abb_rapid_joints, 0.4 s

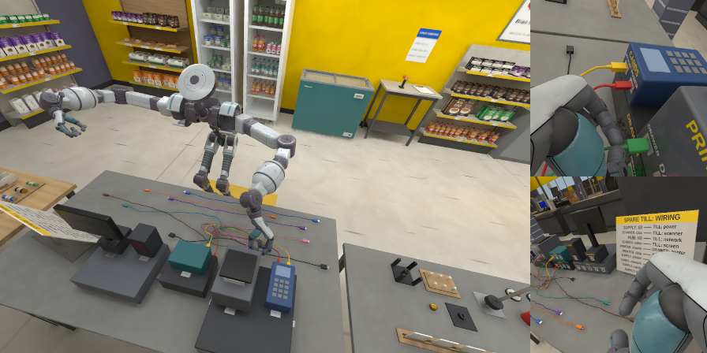R joints 114 97 -66 91 145 -77 -3, 563 -558 307, -21 73 -65, 96 27 0, 10, tips 24 36 133, 26 80 135, 9 54 92. L joints 131 64 -102 82 54 -65 141, 926 602 112, 67 -18 -72, 4 -96 27, 0, tips 24 -47 134, 28 -67 137, 9 -54 93. Torso joints 292. Base. Camera 1386 664 1013, -74 -10 -67, -21 97 9
T_ROB_R: MoveAbsJ [113.5,96.8,-65.5,91.2,145.1,-77.1,-3.5], vmax, fine, tool0;
T_ROB_R: g_MoveTo 10.4;
T_ROB_R: Set_thumb [24.2,36.3,132.8];
T_ROB_R: Set_index [26.0,79.9,134.9];
T_ROB_R: Set_middle [8.9,54.2,92.2];
T_ROB_L: MoveAbsJ [131.4,63.9,-101.8,82.2,54.1,-64.8,141.0], vmax, fine, tool0;
T_ROB_L: g_MoveTo 0.0;
T_ROB_L: Set_thumb [24.3,-46.8,134.2];
T_ROB_L: Set_index [27.7,-66.8,136.8];
T_ROB_L: Set_middle [8.8,-54.3,92.9];
Set_torso [292.5];
Set_base [0.0,0.0,0.0];

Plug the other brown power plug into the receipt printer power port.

T_ROB_R: MoveAbsJ [113.5,96.7,-65.5,91.1,145.1,-77.1,-3.5], vmax, fine, tool0;
T_ROB_R: g_MoveTo 10.3;
T_ROB_R: Set_thumb [24.3,36.4,132.8];
T_ROB_R: Set_index [26.3,80.6,134.5];
T_ROB_R: Set_middle [8.9,54.2,92.3];
T_ROB_L: MoveAbsJ [131.2,63.2,-101.6,81.4,54.3,-64.8,140.8], vmax, fine, tool0;
T_ROB_L: Set_thumb [24.3,-50.4,131.7];
T_ROB_L: Set_index [28.3,-62.5,134.2];
T_ROB_L: Set_middle [8.8,-54.3,89.4];
Set_base [0.1,0.0,0.0];
